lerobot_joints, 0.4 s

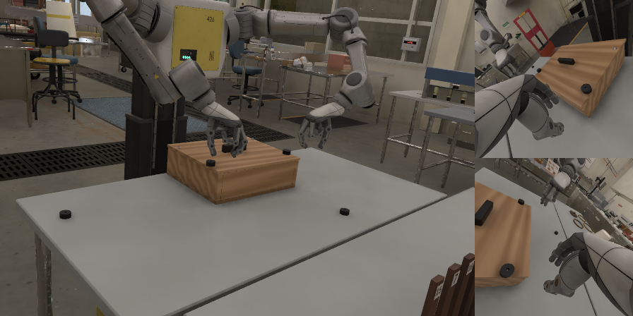R joints 93 70 -132 119 -6 -6 91, 531 -190 179, 1 2 -100, 54 84 3, 40, tips 14 23 135, 26 79 135, 7 79 135, -11 43 71. L joints 88 53 -119 83 -22 53 67, 573 157 174, -2 -2 -100, 46 89 -3, 41, tips 14 -22 134, 25 -80 136, 6 -79 135, -11 -44 71. Torso joints 795. Base. Camera 1405 -973 529, -69 66 -30, 67 74 10
{"right_j1.pos": 92.6, "right_j2.pos": 69.9, "right_j3.pos": -131.8, "right_j4.pos": 119.3, "right_j5.pos": -5.7, "right_j6.pos": -6.1, "right_j7.pos": 90.6, "right_grip.pos": 39, "right_thumb_x.pos": 13.9, "right_thumb_y.pos": 22.6, "right_thumb_z.pos": 134.6, "right_index_x.pos": 25.7, "right_index_y.pos": 79.1, "right_index_z.pos": 135.4, "right_middle_x.pos": 7.0, "right_middle_y.pos": 79.2, "right_middle_z.pos": 135.5, "right_ring_x.pos": -11.1, "right_ring_y.pos": 43.5, "right_ring_z.pos": 70.8, "left_j1.pos": 87.6, "left_j2.pos": 52.8, "left_j3.pos": -119.1, "left_j4.pos": 82.8, "left_j5.pos": -21.8, "left_j6.pos": 52.8, "left_j7.pos": 66.6, "left_grip.pos": 39, "left_thumb_x.pos": 14.0, "left_thumb_y.pos": -22.4, "left_thumb_z.pos": 134.0, "left_index_x.pos": 25.3, "left_index_y.pos": -79.6, "left_index_z.pos": 135.5, "left_middle_x.pos": 6.5, "left_middle_y.pos": -79.0, "left_middle_z.pos": 135.1, "left_ring_x.pos": -11.2, "left_ring_y.pos": -43.9, "left_ring_z.pos": 70.8, "t1.pos": 795.4, "forward.pos": 0.0, "left.pos": 0.0, "turn_left.pos": 0.0}

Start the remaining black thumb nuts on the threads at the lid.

{"right_j1.pos": 83.2, "right_j2.pos": 79.7, "right_j3.pos": -128.1, "right_j4.pos": 115.0, "right_j5.pos": -11.8, "right_j6.pos": 7.6, "right_j7.pos": 79.2, "right_grip.pos": 39, "right_thumb_x.pos": 14.4, "right_thumb_y.pos": 22.3, "right_thumb_z.pos": 134.6, "right_index_x.pos": 25.7, "right_index_y.pos": 79.9, "right_index_z.pos": 136.0, "right_middle_x.pos": 6.9, "right_middle_y.pos": 79.4, "right_middle_z.pos": 135.4, "right_ring_x.pos": -11.1, "right_ring_y.pos": 43.3, "right_ring_z.pos": 70.2, "left_j1.pos": 81.8, "left_j2.pos": 50.2, "left_j3.pos": -117.9, "left_j4.pos": 77.5, "left_j5.pos": -14.6, "left_j6.pos": 36.6, "left_j7.pos": 78.8, "left_grip.pos": 40, "left_thumb_x.pos": 13.4, "left_thumb_y.pos": -22.1, "left_thumb_z.pos": 133.9, "left_index_x.pos": 25.3, "left_index_y.pos": -79.8, "left_index_z.pos": 135.5, "left_middle_x.pos": 6.5, "left_middle_y.pos": -79.2, "left_middle_z.pos": 135.1, "left_ring_x.pos": -11.3, "left_ring_y.pos": -44.2, "left_ring_z.pos": 70.4, "t1.pos": 795.4, "forward.pos": 0.1, "left.pos": 0.0, "turn_left.pos": 0.0}
